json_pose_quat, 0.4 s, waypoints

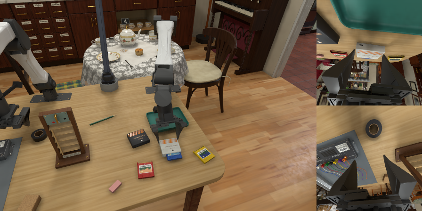R 399 -297 127, 3 -2 -100, -5 100 -2, 75. L 459 249 32, 57 8 -82, -5 100 6, 75. Camera 987 123 630, -77 12 -62, 15 99 1
{"right": {"position": [0.399, -0.297, 0.127], "rotation": [0.017, -0.027, 0.999, -0.011], "gripper": 0.075}, "left": {"position": [0.459, 0.249, 0.032], "rotation": [0.297, -0.014, 0.954, 0.037], "gripper": 0.075}}

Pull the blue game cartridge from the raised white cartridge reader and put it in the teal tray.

{"left": {"position": [0.461, 0.253, 0.032], "rotation": [0.301, -0.006, 0.953, 0.026]}}
